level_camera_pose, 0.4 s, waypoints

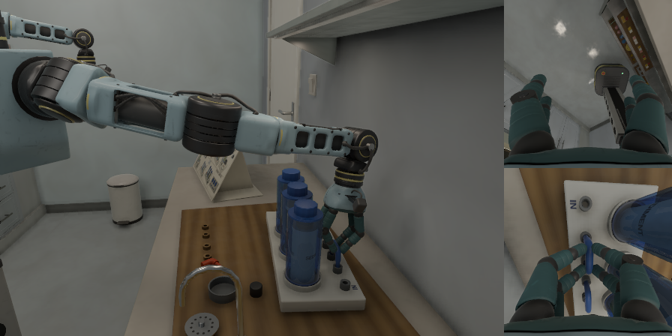R 183 380 616, -13 98 -14, -99 -14 -4, 4, tips 18 -8 130, 19 12 130, -19 12 130, -19 -9 130. L -594 145 1218, 0 100 0, 84 0 -54, 112, tips 19 66 131, 19 -66 131, -19 -66 131, -19 66 131. Base. Camera 470, 0 32 95, 100 0 0
R546595404487598486401486496004t500500500i500500500m500500500r500500500 L351536554500600500584500446112t500500500i500500500m500500500r500500500 B500500500

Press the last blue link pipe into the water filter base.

R546597404487598486401486496000t500525484i500459467m500460468r500540467 L352536554
